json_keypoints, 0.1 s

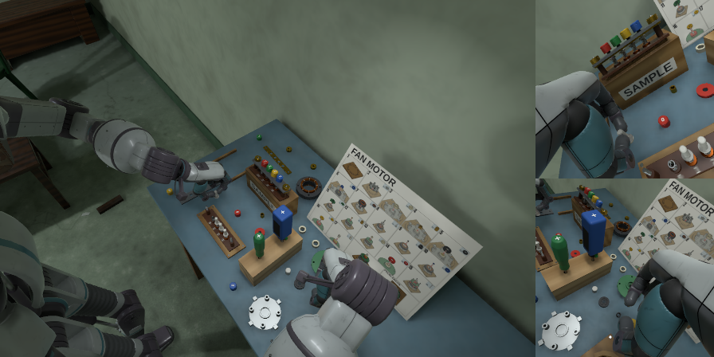R 534 -359 200, -30 7 -95, 77 61 -20, 8, tips 24 38 133, 26 78 136, 9 54 92. L 490 99 85, 6 1 -100, -100 -7 -6, 0, tips 24 -43 133, 27 -69 136, 9 -54 87. Base. Camera 287 -554 999, 32 53 -79, 84 -55 -2
{"right": {"points": [570.2, -368.0, 313.8, 523.3, -367.8, 202.5, 544.5, -351.0, 197.0], "thumb": [24.0, 38.2, 133.0], "index": [26.2, 78.5, 135.6], "middle": [8.9, 54.0, 92.2]}, "left": {"points": [483.5, 97.9, 204.7, 480.5, 97.9, 84.3, 500.4, 99.3, 85.5], "thumb": [23.8, -43.1, 132.9], "index": [27.3, -68.7, 135.6], "middle": [8.6, -54.4, 87.2]}, "base": [0.0, 0.0, 0.000]}

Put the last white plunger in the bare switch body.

{"right": {"points": [570.3, -368.2, 314.3, 523.5, -368.0, 203.0, 544.7, -351.1, 197.5], "thumb": [24.0, 37.6, 133.0], "index": [26.6, 78.4, 135.6], "middle": [8.9, 54.2, 91.7]}, "left": {"points": [453.8, 69.0, 194.8, 450.4, 69.0, 74.4, 470.8, 70.4, 75.6], "thumb": [24.0, -45.4, 132.2], "index": [27.2, -67.3, 134.6], "middle": [8.6, -54.4, 87.1]}, "base": [0.0, -0.1, 0.000]}
